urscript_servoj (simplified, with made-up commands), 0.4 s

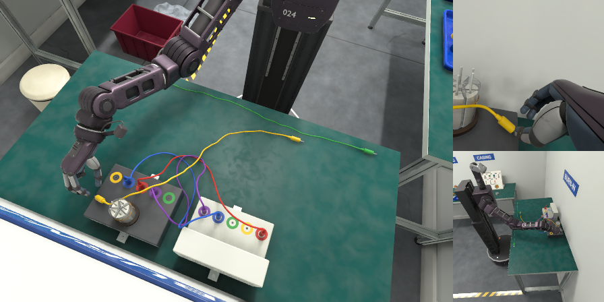R joints 46 23 16 57 25 -53 4, 681 -402 96, 41 23 -88, 84 -47 27, 19, tips 13 23 105, 20 55 106, 6 55 105, -8 34 56, -18 33 50. Torso joints 638. Base. Camera 809 -75 713, -44 -5 -90, -23 97 6
servoj([0.8044, 0.4034, 0.2748, 0.9926, 0.4289, -0.9316, 0.0684])
rq_move(194)
set_thumb([0.013, 0.023, 0.105])
set_index([0.020, 0.055, 0.106])
set_middle([0.006, 0.055, 0.105])
set_ring([-0.008, 0.034, 0.056])
set_little([-0.018, 0.033, 0.050])
set_torso([0.638])
set_base([0.000, 0.000, 0.0000])

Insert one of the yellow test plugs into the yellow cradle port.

servoj([0.8259, 0.3794, 0.2614, 0.9154, 0.4435, -0.8750, 0.0390])
set_thumb([0.013, 0.024, 0.105])
set_middle([0.006, 0.056, 0.105])
set_little([-0.017, 0.033, 0.050])
